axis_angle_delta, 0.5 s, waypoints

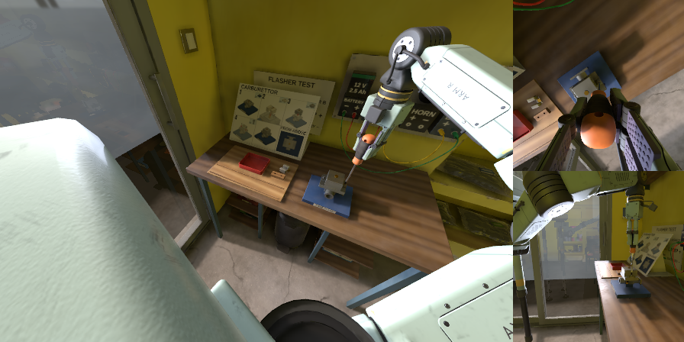R 740 107 1048, 2 0 -100, -30 -95 0, 31. Base. Camera 215 56 1353, 53 50 -69, 69 -73 0

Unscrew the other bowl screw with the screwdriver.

position: -0.1 0.5 -0.4; rotation: 0.00 0.00 1.00 70.4; gripper: 2.2
base: 0.0 0.0 0.0
